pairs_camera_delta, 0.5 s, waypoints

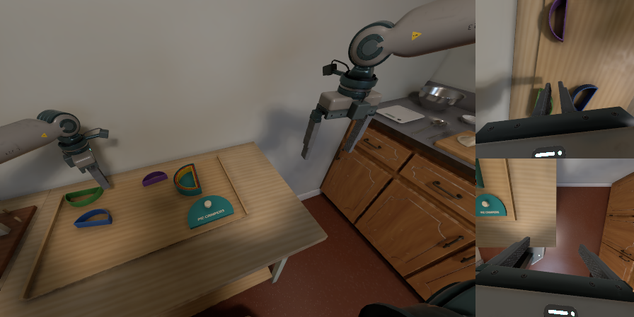R 258 -23 508, 0 75 66, 97 -15 17, 128. L -507 95 675, 0 75 66, 68 48 -55, 19. Base. Camera 600, 0 -75 -66

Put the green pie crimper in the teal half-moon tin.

R: rotation rx=+0.1 ry=+0.0 rz=+0.0 | L: position x=-100 y=+22 z=-13 rotation rx=-0.2 ry=+18.1 rz=+15.9 | base forward=+0 left=+0 turn_left=+0.0
